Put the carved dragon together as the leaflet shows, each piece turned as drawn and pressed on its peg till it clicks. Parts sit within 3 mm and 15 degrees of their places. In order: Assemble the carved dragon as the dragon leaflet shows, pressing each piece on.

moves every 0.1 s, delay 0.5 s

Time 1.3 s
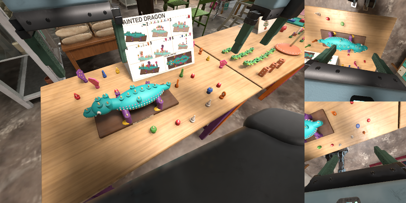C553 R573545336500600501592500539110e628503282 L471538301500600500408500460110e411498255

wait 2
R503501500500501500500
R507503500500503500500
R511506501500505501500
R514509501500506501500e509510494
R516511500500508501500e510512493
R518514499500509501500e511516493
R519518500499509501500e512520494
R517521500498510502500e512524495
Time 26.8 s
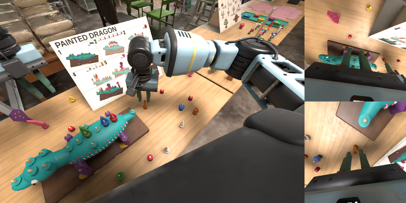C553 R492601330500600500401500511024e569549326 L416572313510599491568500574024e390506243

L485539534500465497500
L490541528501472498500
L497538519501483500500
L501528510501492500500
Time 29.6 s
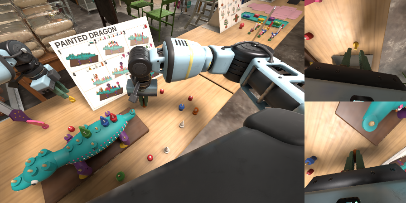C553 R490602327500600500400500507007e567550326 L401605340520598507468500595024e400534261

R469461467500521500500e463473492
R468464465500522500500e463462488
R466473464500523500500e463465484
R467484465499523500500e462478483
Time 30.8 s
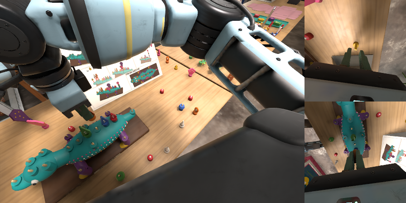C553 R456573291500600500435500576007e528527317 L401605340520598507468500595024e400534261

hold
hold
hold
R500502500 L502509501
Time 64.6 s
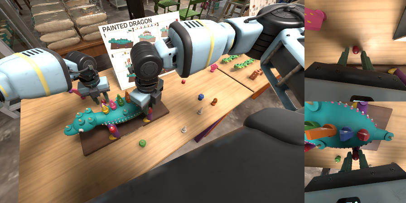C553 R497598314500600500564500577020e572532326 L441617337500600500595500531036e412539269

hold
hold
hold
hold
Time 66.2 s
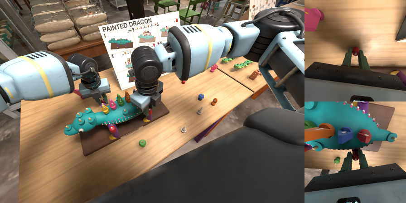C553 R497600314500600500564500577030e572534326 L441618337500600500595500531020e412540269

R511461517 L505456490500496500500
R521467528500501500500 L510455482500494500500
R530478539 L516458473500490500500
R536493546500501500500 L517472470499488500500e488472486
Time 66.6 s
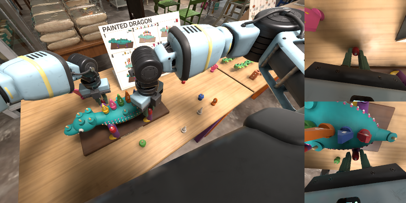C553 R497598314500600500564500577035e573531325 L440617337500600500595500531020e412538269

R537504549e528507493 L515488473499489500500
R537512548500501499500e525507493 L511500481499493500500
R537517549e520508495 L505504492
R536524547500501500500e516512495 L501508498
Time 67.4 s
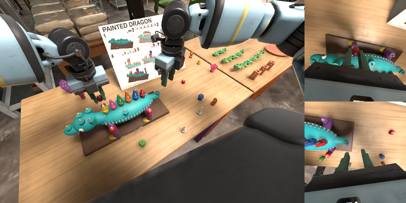C553 R520585344500600500565500576036e594530320 L449594322500600501586500551020e404520262

R522529529
R513523518
R505516507
R500510501e497500502
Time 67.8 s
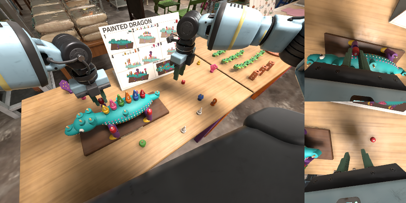C553 R534596362500600499567501575036e597535320 L449596322500600500586500551020e405521262

R499504500e499498501
R499501500
hold
L500499500
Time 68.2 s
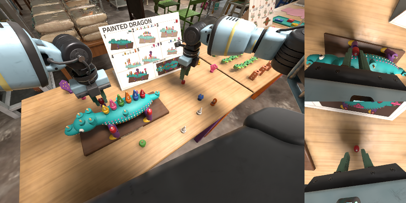C553 R544608375500600499567501574036e596542320 L449597322500600500586500550020e405521262

hold
hold
R500508500 L500501499
R500515501 L500503498
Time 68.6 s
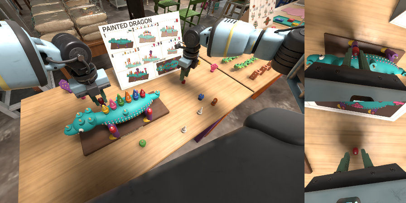C553 R544610375500600500567500574036e596541320 L450596321500600500586500550020e405520262

R500515501 L500504499
R500511500501500500500 L500504500
R500508499 L500507500
R500506500500500499464 L500510500
L500511500
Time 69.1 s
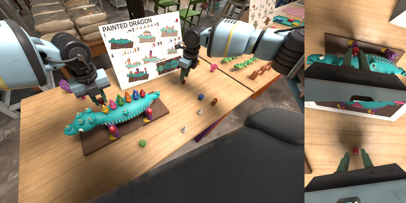C553 R544612375500600500567500574036e596542320 L449596321500600500586500550020e404520262

R500501500500500500500 L500512500
L500508500
hold
L500504500
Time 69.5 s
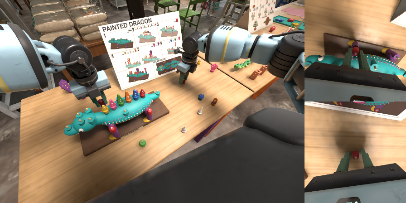C553 R544616375500600500567500574036e595544321 L449598321500600500586500550020e404522262

L500502500
L500501500
hold
hold
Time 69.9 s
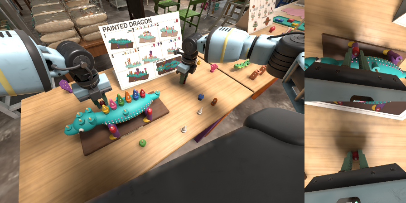C553 R544617375500600500567500574020e595544321 L449601321499600501586500551020e404523263

R497488499 L500501500500500500510
R491476496500501500500 L500501500500500500507
R477470488500502500500e495485502
R462470480500502500500e488484504
R454472476500502500500e480486507
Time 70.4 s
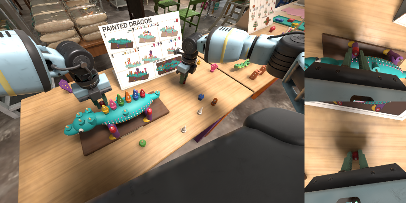C553 R544617375500600500567500574020e595544321 L449600321499600500586500551020e404523262

R450477474499503500500e474488508
R448480473499503500500
R446482472500503500500 L500497500
R446484472500503500500 L499487500
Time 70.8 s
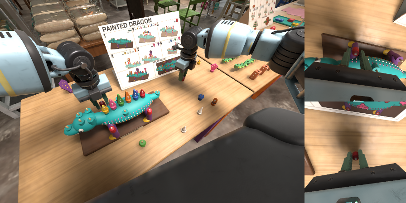C553 R537607371500600501569500573020e593538321 L449601321499600500586500551027e404523262

R446486471500503500500e460492505 L497474500
R446489471500503501500e458492503 L490460499
R450493473500503501500e458494501 L480454497
R459498479 L466457496
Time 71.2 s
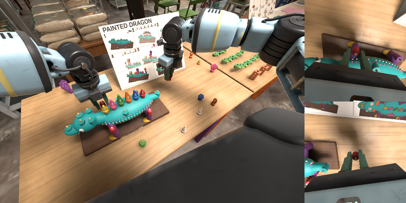C553 R515597360500600500572500570020e580534325 L449601321499600500586500551027e404523263

R472505485500502500500 L454469495
R485506493 L445480495
R495507498 L442491495e476498476
R500506500 L441500495
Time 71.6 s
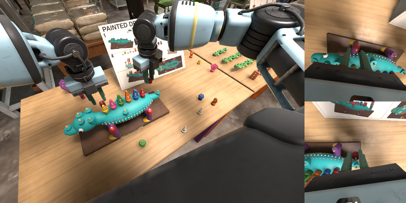C553 R491591348500600500575500566020e563531326 L446587321500600501586500551027e401515258

R501505500 L441506495500500500500
L441511494
L445512495
L457511496
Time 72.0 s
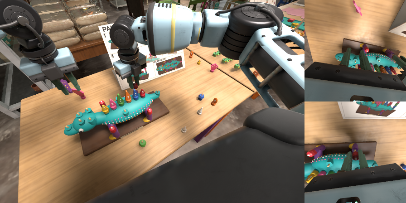C553 R481592342500600500577500564020e556532326 L425575318500600500586500551027e391513248

L470510497
L484505499
hold
L500500500500500500500
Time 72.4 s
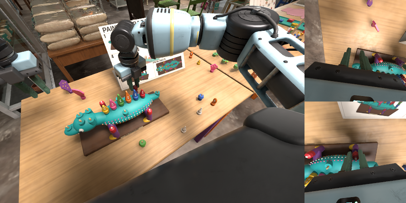C553 R481595342500600500576500564020e556533326 L400578316501600500586499551027e383518240

hold
R500501500
R499503500
R499506501
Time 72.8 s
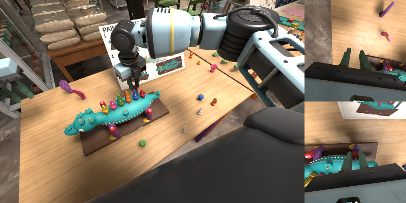C553 R481595342500600500576500564020e556533326 L389582315500600500586500551027e381520238

R500508501
R500510500
R500512500
R500512500
R500510500
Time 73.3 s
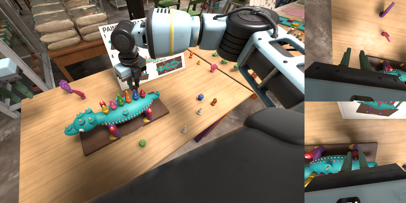C553 R481596342500600500576500564020e555534326 L389582315501600500586499551027e381520238

R500509500
R500505500
R500503500
R500502500
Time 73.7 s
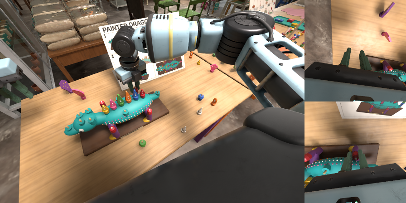C553 R481599343500600500577500564020e555536326 L389582315500600500586499551027e381520238

hold
hold
R500500500
hold
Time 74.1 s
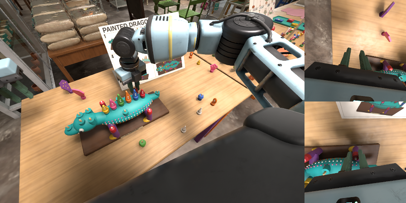C553 R481599343500600500577500564020e555536326 L389582315501600500586499551027e381520238

hold
hold
R500500500500500500510
R500500500500500500508
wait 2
R500495500500500500509
R500484500
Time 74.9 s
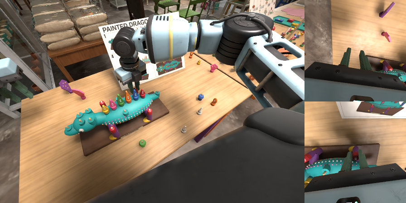C553 R481599342500600500577500564020e556536326 L389582315501600500586499551027e381520238

R501469499
R504455497
R511451492500499500500e512473497 Le500500500
R521459484
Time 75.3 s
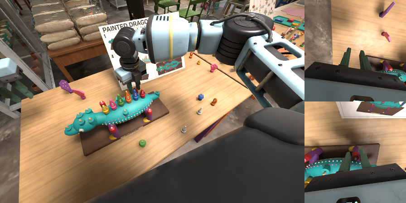C553 R481599342500600500577500564028e556536326 L389582315501600500586499551027e381520238

R532474476500498500500
R541491469499498499500
R546505465499498499500
R548516463499498500500e550505493
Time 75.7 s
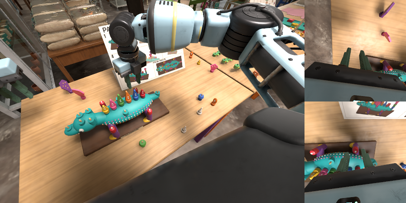C553 R482584341499600500576500565037e559527325 L389582315501600500586499551027e381520238

R547523464499498500500
R545528465499498500500
R543531466499498500500
R541534467499497499500
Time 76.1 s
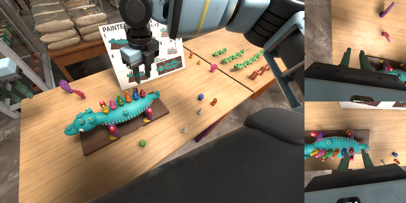C553 R495575332500600500575500566037e571523324 L389582315501600500586499551027e381520238

R537535471
R529533477499499500500e527516487 L500500500
R519526485499499500500e518511491
R509518493e507508496
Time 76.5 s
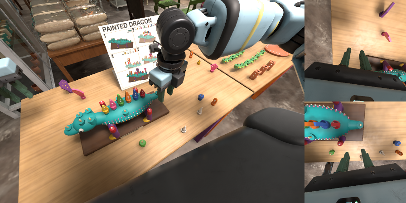C553 R515583317499600501573500569037e592527321 L389581315501600500586499551027e381520238

R502511498e501505500
R499504500
R500502500
hold
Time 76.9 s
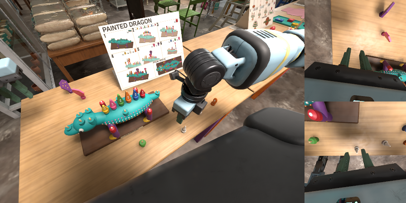C553 R531600304499600500571500571037e608537314 L389582315501600500586499551027e381521238

hold
R500511500
R500522501
R500529500
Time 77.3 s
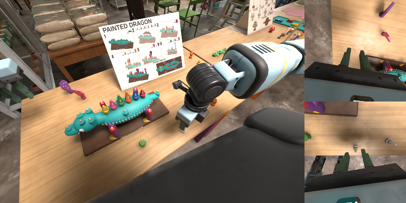C553 R533604303500600500570500571037e608538314 L389582315501600500586500551027e381520238

R500529500
R500520500
R500509500501500500464
R500503500
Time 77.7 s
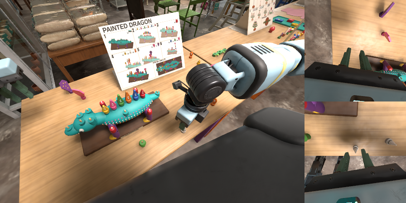C553 R533608303500600500570500571037e607541315 L389582315501600500586499551027e381520238

hold
hold
R499498500
R495487500
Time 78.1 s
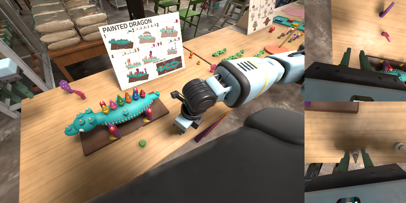C553 R533617303500600499570500571037e606545315 L389582315501600500586500551027e381520238

R488475499e490485507
R471468498500499500500e471480516
R454466497
R443466497500498500500
